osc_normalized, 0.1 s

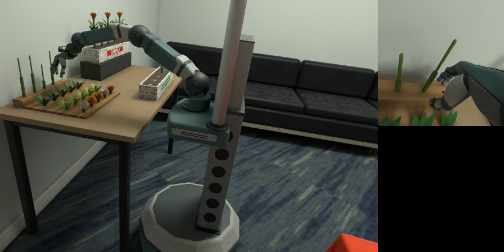R 833 -141 859, 15 19 -97, 87 -48 5, 46, tips 15 16 124, 24 77 125, 6 77 125. Base. Camera -68 1117 1281, 11 -90 -43, -98 -18 11

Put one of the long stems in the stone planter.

[0.019, 0.019, -0.012, 0.001, -0.003, 0.007, 0.03, 0.000, 0.000, 0.000, 0.000, 0.000, 0.000, 0.000, 0.000, 0.000, 0.000, 0.000, 0.000]
